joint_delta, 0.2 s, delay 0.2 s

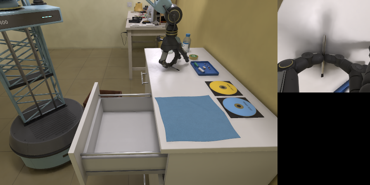R joints -31 68 13 62 -11 47 -38, 749 542 810, 1 8 -100, 16 98 8, 0, tips 0 -13 158, 30 115 164, 0 10 160, -30 115 164. Torso joints 560. Camera 1220 -219 1216, -57 60 -56, 73 69 0

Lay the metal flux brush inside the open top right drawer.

R503474503511502514500500t500503499i500488508m500496498r500488508
